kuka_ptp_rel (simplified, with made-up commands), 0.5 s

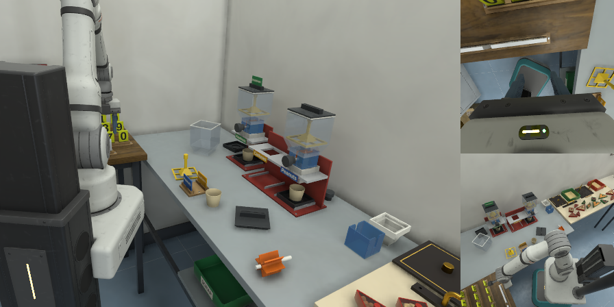R joints -15 14 125 0 42 -16, 449 107 178, 0 0 -100, 52 -85 0, 55. Torso joints 454. Base. Camera -671 -373 585, 93 0 -38, 3 -100 7

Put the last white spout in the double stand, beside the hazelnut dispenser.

PTP_REL {A1 0.00, A2 0.26, A3 -0.18, A4 0.00, A5 0.00, A6 0.00}
SET_base({forward -88.3, left -0.2, turn_left -0.17})
